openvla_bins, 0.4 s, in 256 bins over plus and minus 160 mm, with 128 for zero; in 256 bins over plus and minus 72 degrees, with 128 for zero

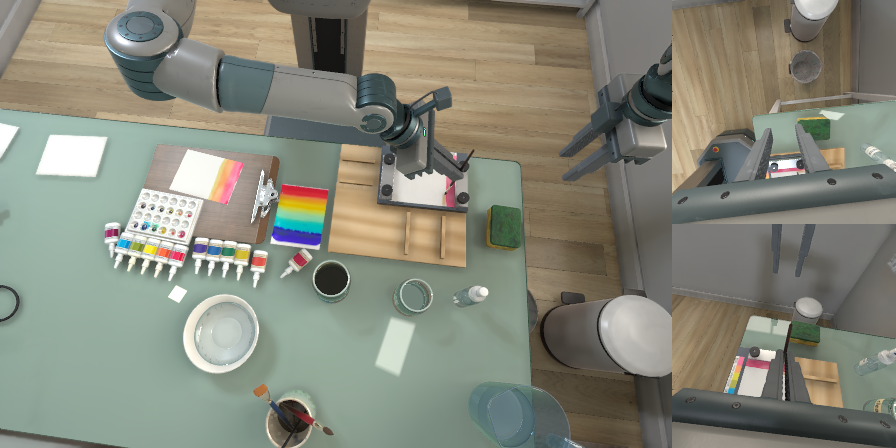R 242 -105 703, 71 31 63, -12 94 -33, 5. L 445 -114 658, 1 32 95, -8 95 -31, 40. Base. Camera 770, -1 -32 -95

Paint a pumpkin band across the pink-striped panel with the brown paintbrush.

131 103 136 128 128 128 0 128 128 128 128 128 128 80 128 128 128
